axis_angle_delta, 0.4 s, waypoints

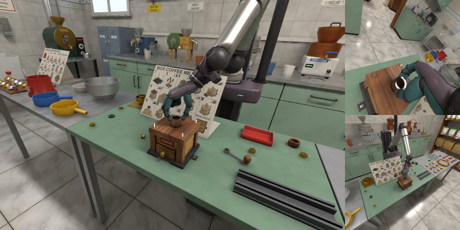R 560 -67 154, 4 -3 -100, 56 -83 4, 35, tips 16 23 124, 23 74 126, 7 73 125, -10 43 56, -22 42 51. Base. Camera 1019 174 419, -78 -44 -45, -51 86 4

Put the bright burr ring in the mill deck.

position: -0.1 0.0 -1.1; rotation: 0.90 -0.43 -0.01 0.8; gripper: 2.0; thumb: 0.1 1.1 -0.2; index: -0.1 -0.6 -0.1; middle: 0.0 -0.3 -0.1; ring: 0.0 0.0 0.0; little: 0.0 0.0 0.0
